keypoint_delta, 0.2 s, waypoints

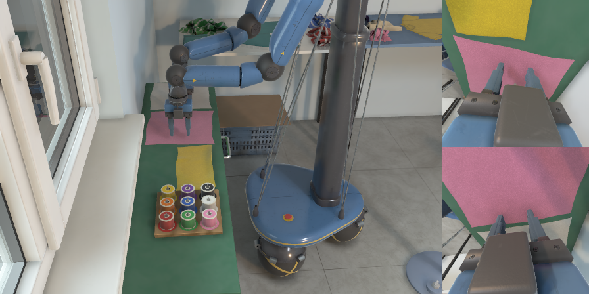R -157 900 1647, 0 100 1, -100 0 -3, 49. L -153 900 1463, 0 100 0, -100 0 -3, 49. Base. Camera 1682, 0 55 83, 100 0 0

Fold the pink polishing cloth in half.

R498509497499501499499500498 L497509497500500499500501499 B500500500
